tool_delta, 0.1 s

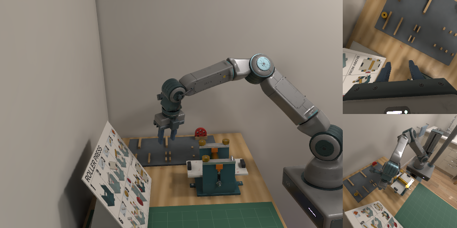R -43 586 1281, -16 96 25, 84 0 55, 46. Base. Camera 753, -1 35 94, 100 4 0

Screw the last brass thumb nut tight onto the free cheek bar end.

R543490531512512470500 B500500500
